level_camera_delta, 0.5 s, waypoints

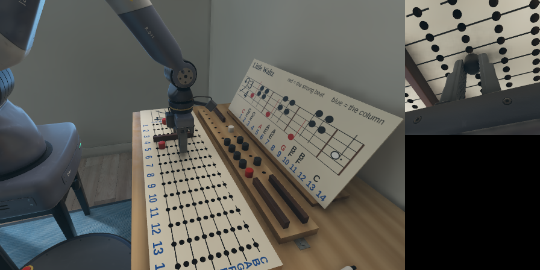R -56 361 547, -1 100 -1, 27 0 -96, 20. Base. Camera 383, 1 50 86, 100 -1 0

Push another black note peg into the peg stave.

R500506500501499499510 B500500500
